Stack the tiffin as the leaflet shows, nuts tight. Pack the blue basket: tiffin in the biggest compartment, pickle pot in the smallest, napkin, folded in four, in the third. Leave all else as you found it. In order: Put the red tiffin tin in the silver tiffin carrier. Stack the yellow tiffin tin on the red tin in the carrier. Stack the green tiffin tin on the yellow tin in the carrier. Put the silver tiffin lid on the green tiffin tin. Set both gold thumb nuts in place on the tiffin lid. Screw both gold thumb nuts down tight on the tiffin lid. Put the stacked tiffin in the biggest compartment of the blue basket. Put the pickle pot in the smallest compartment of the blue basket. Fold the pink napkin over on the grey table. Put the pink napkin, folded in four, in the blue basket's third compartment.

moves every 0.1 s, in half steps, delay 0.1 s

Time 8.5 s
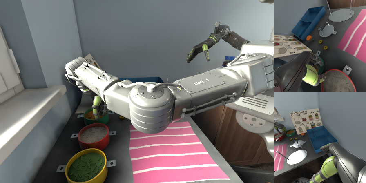C524 R592539460473576441417513555096t515488623i521606624m504606625r487607622l472604602e694532488 L458580372494597477474476407026t515474624i521433625m504432625r488432622l473429609e507536313

R454452432430496522500e477522507
R455442441424500520500e477520507
R458438458419504517500e478522505
R457432473414506515500e471524504
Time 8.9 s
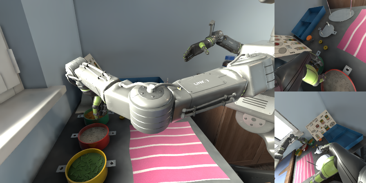C524 R580528444466532412413524542096t515488623i521606624m504606625r487607622l472604602e688537490 L458580372494597477474476407026t515474624i521433625m504432625r488432622l473429609e507536313

R457434493409510510500e474528503
R456438515406512507500e472528502
R454450536404516502500e475530502
R452466555402520498500e471532500
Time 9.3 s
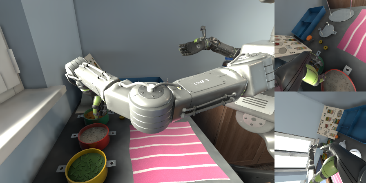C524 R570511442461468414412540526096t515488623i521606624m504606625r487607622l472604602e682542490 L458580372494597477474476407026t515474624i521433625m504432625r488432622l473429609e507536313

R450486574400524493500
R448514586399526488500
R450544592401528485500
R453576595400532477500
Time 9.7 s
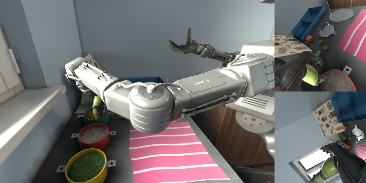C524 R558507459447423464417555503096t515488623i521606624m504606625r487607622l472604602e676549490 L458580372494597477474476407026t515474624i521433625m504432625r488432622l473429609e507536313

R457604592399532470500e468528494
R454606575402524469500e461524495
R449582553409510473500e452508499
R446558534417500479500e450494503
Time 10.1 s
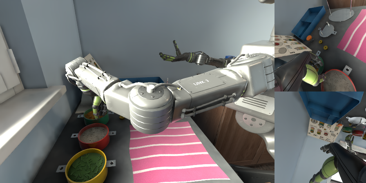C524 R547527481432434533426563474096t515488623i521606624m504606625r487607622l472604602e668556489 L458580372494597477474476407026t515474624i521433625m504432625r488432622l473429609e507536313

R449546520420496482500e452490504
R453540507422496483500e452486504
R455536497424496484500e453486502
R457534489425496485500e453484500
